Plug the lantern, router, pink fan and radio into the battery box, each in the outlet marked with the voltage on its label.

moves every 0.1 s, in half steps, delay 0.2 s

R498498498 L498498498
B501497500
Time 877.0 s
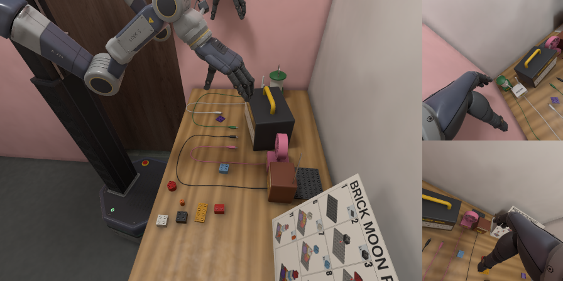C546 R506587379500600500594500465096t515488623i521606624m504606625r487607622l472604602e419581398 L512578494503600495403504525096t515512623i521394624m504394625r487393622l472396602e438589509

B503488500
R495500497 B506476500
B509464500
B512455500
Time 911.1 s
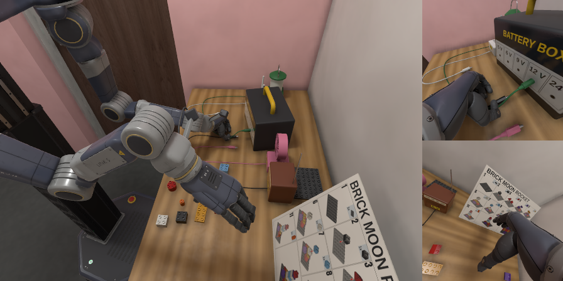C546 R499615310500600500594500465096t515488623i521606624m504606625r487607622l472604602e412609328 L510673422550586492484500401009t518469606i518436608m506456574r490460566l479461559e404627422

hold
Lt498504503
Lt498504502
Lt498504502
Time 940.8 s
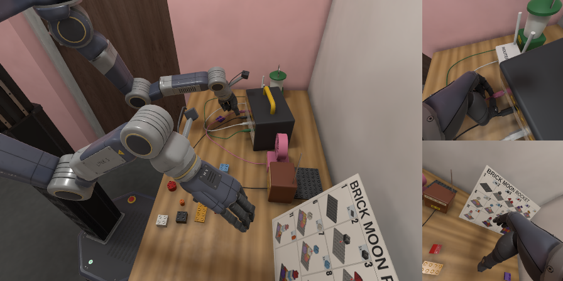C546 R499615310500600500594500465096t515488623i521606624m504606625r487607622l472604602e412609328 L520663445538589473506469405000t516463606i519446608m506455563r490457556l478458551e424621433

hold
hold
L513492496
L515494495
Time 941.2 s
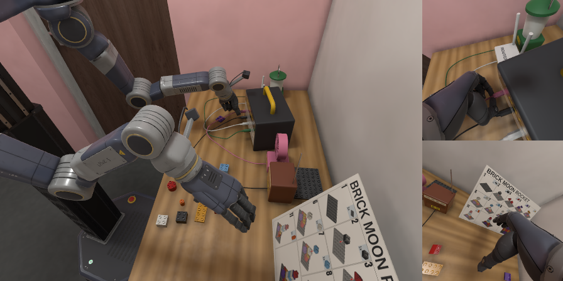C546 R499615310500600500594500465096t515488623i521606624m504606625r487607622l472604602e412609328 L521663445538588473506469405000t517463606i519446608m506455563r490457556l478458551e425621433

hold
hold
hold
L510494498
L504496499
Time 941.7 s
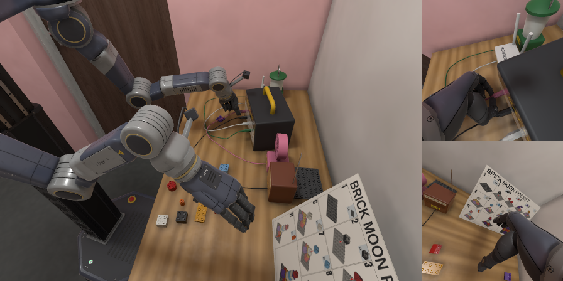C546 R499615310500600500594500465096t515488623i521606624m504606625r487607622l472604602e412609328 L521663445539588474506469405000t517463606i519446608m506455563r490457556l478458551e425621433

L500496500
L496498499
hold
L498498498500502500500
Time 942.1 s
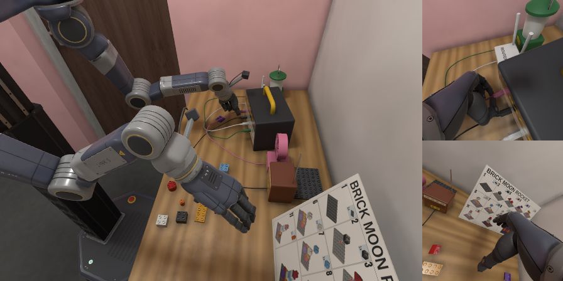C546 R499615310500600500594500465096t515488623i521606624m504606625r487607622l472604602e412609328 L521663445539588473505469405000t517463606i519447608m506455563r490457556l478458551e424622432

hold
Lt501490494i502511494l500500499
Lt500493497i501507497
Lt500495497i501506497
Lt500493496i501508496l501500500
L496498499t501494497i501506497
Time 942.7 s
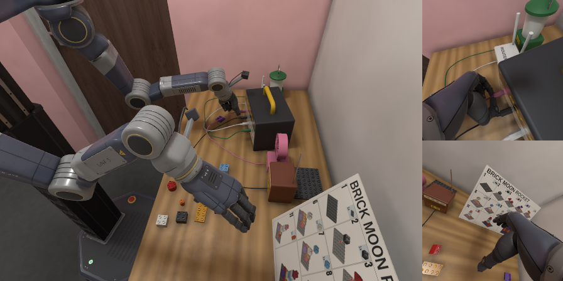C546 R499615310500600500594500465096t515488623i521606624m504606625r487607622l472604602e412609328 L521663445539588473504469405000t517463606i519447608m506455563r490457556l478458551e424622432

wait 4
Lt500495497i501505497m500500501l500500501
Lt500500499i500499499m500501505r500502503l500500503
Lt500505501i499492500m500501508r500501505l500501505
Lt500506500i499490500m500501509r500502506l501502504
L498498500t500506500i499491500l500501503
Lm500501504r500500502
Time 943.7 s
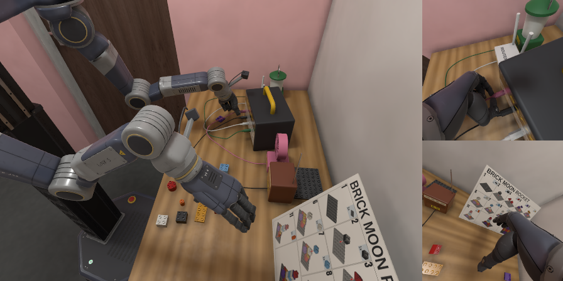C546 R499615310500600500594500465096t515488623i521606624m504606625r487607622l472604602e412609328 L521663445539588473504469405000t518465606i519444608m506456567r490459559l478458553e423622432

Lt500501500i500499500m500500502r500500502l500500502
Lr500500502
Lr500500502
Lr500500502l500500501
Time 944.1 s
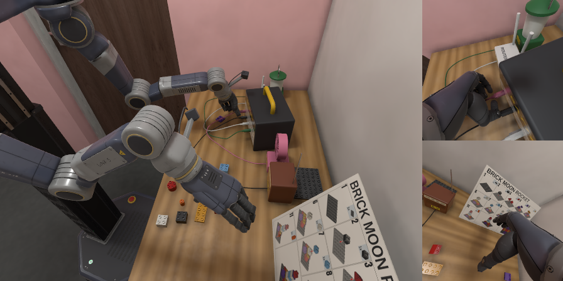C546 R499615310500600500594500465096t515488623i521606624m504606625r487607622l472604602e412609328 L521663445539588473504469405009t518470606i518436608m506456574r490459564l478460557e423622432

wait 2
L485476497l501501501
L472456491504500499500
L457460473513504496500
L445472453523506492500
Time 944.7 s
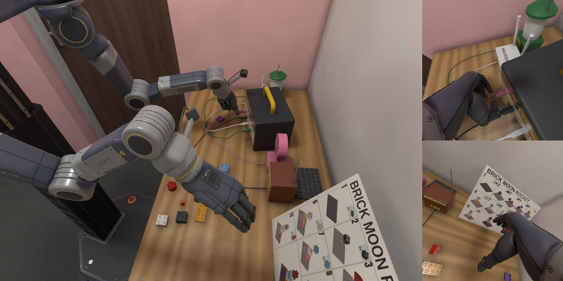C546 R499615310500600500594500465096t515488623i521606624m504606625r487607622l472604602e412609328 L520661444539588473504469405009t518470606i518436608m506456574r490459566l478460559e423622432

L439480444528506489500
L441484442530506486500
L445486445528506487500
L451488452525506490500
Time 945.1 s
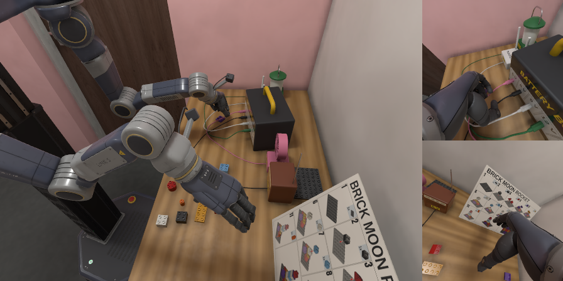C546 R499615310500600500594500465096t515488623i521606624m504606625r487607622l472604602e412609328 L508654435544589488499487401009t518470606i518436608m506456574r490459566l479461559e411626426

L463492464517504493500
L477494476511502496500
L488496488
hold
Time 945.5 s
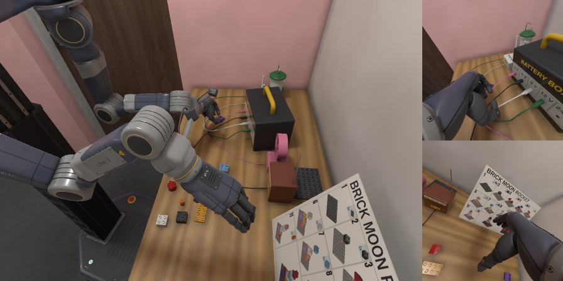C546 R499615310500600500594500465096t515488623i521606624m504606625r487607622l472604602e412609328 L499652426550587500495503400009t518470606i518436608m506456574r490459566l479461559e398627420

hold
hold
hold
hold
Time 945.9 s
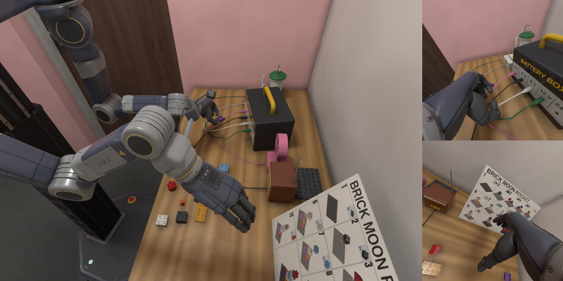C546 R499615310500600500594500465096t515488623i521606624m504606625r487607622l472604602e412609328 L498652425550587502495505400009t518470606i518436608m506456574r490459566l479461559e397627420

hold
hold
hold
hold
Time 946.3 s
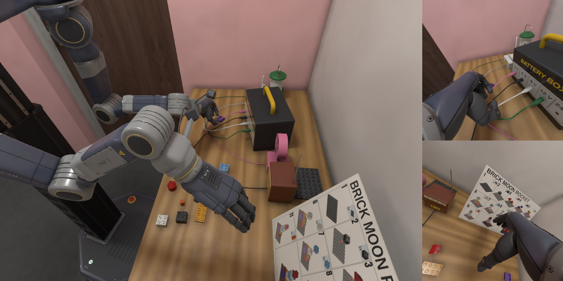C546 R499615310500600500594500465096t515488623i521606624m504606625r487607622l472604602e412609328 L498652425550587502495505400009t518470606i518436608m506456574r490459566l479461559e397627420

hold
hold
hold
hold
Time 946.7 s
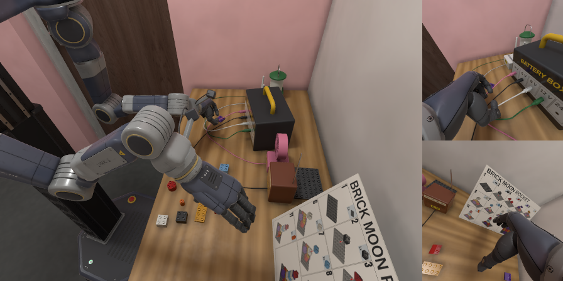C546 R499615310500600500594500465096t515488623i521606624m504606625r487607622l472604602e412609328 L498652425550587502495505400009t518470606i518436608m506456574r490459566l479461559e397627420

done
